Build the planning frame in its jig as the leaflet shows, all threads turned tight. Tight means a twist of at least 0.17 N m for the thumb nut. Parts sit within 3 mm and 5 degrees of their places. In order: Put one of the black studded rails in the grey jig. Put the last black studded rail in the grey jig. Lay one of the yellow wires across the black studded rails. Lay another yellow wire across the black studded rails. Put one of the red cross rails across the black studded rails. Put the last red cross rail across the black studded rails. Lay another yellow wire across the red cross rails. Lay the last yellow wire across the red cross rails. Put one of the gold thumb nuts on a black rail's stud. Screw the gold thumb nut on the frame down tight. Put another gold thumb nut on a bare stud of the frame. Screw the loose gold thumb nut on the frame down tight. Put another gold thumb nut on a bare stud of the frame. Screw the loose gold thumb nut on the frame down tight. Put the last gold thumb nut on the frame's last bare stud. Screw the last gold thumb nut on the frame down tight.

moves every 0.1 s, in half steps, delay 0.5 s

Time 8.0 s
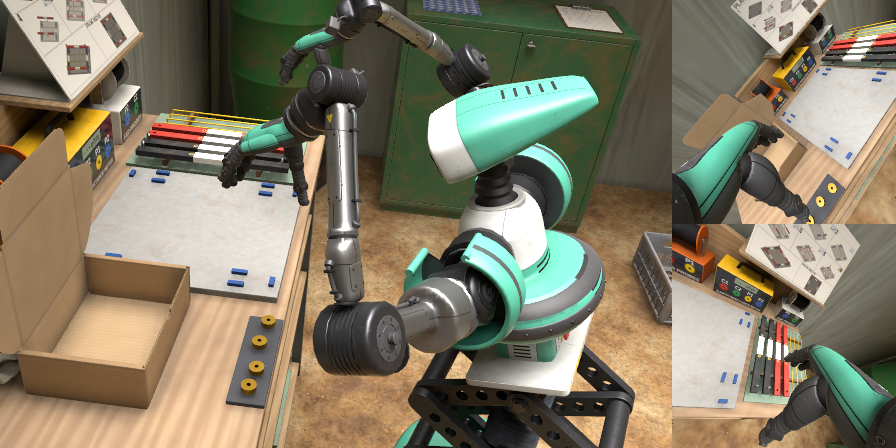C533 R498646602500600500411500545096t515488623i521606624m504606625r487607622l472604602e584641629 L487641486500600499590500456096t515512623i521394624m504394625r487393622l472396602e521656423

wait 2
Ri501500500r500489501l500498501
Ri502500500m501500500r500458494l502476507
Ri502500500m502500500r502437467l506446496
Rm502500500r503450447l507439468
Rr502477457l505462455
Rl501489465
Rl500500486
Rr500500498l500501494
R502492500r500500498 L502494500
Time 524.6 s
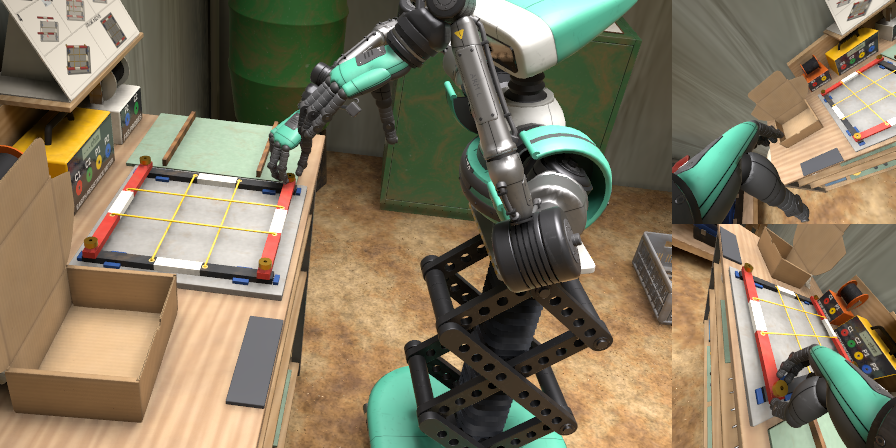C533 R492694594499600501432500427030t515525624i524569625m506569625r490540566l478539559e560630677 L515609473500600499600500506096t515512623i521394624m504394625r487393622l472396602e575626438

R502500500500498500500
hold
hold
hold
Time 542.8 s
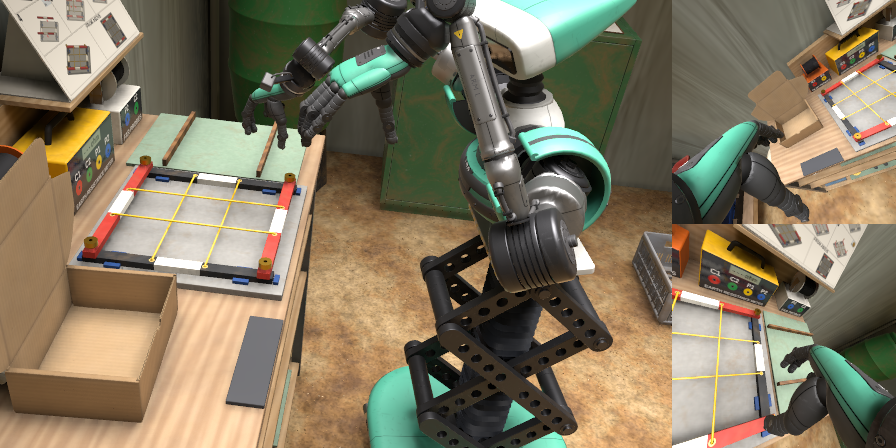C533 R478667585500600500424500565073t515502624i524591625m506591625r490540566l479539560e535617646 L515609473500600499600500506096t515512623i521394624m504394625r487393622l472396602e574627438

hold
hold
hold
hold
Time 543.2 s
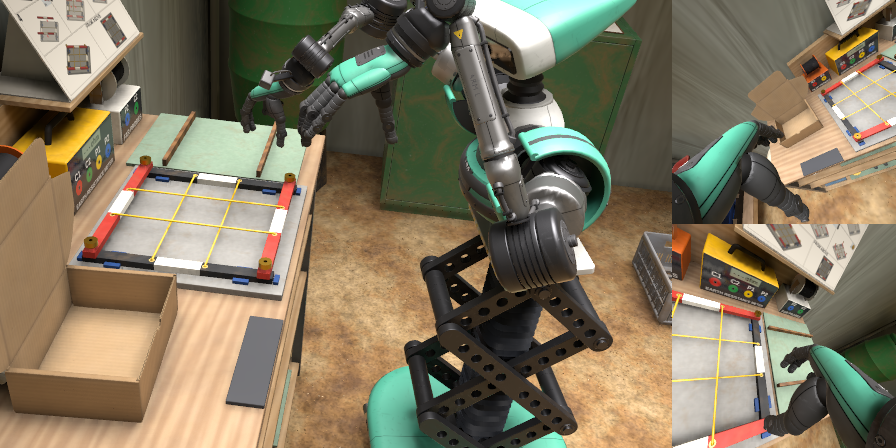C533 R477667585500600500424500565073t515502624i524591625m506591625r490540566l479539560e535616646 L515609473500600499600500506096t515512623i521394624m504394625r487393622l472396602e574627438

hold
hold
hold
hold
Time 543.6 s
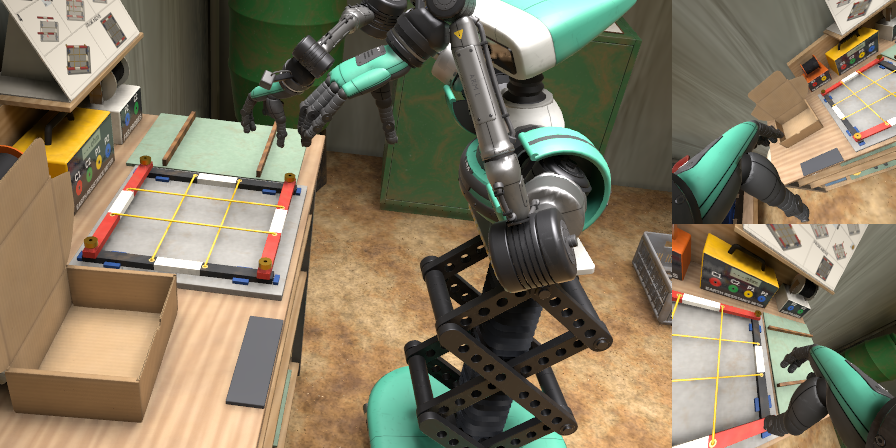C533 R477667585500600500424500565073t515502624i524591625m506591625r490540566l479539560e535616646 L515609473500600499600500506096t515512623i521394624m504394625r487393622l472396602e574627438

done
